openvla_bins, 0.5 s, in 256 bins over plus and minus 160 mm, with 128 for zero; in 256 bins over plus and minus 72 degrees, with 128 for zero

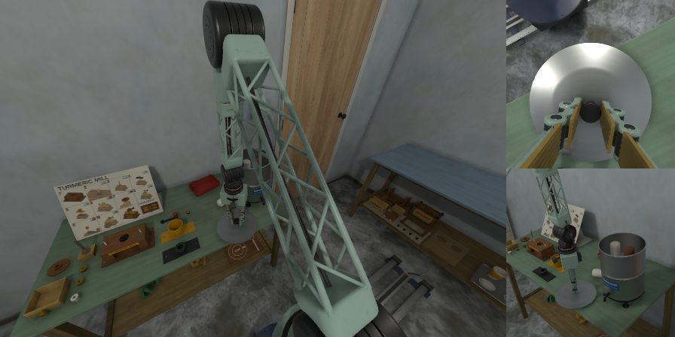R -91 287 939, 0 81 59, -99 -7 10, 32. Camera 1588, 0 -81 -59

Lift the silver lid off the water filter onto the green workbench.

128 129 129 128 128 128 32
